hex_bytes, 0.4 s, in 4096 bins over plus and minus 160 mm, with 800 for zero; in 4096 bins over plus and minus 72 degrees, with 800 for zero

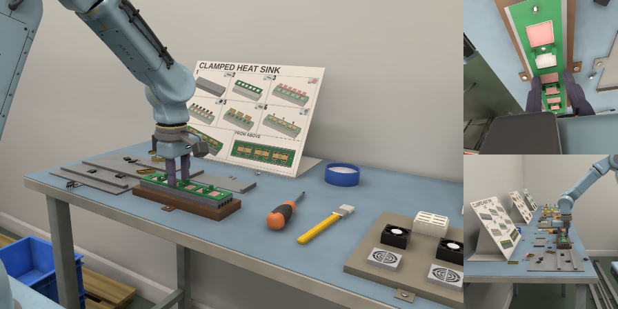R -118 291 794, 1 100 0, 55 0 83, 32. Base. Camera 335, 0 28 96, 100 -2 0

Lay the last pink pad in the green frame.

7FF8017B48008008009BA800800800
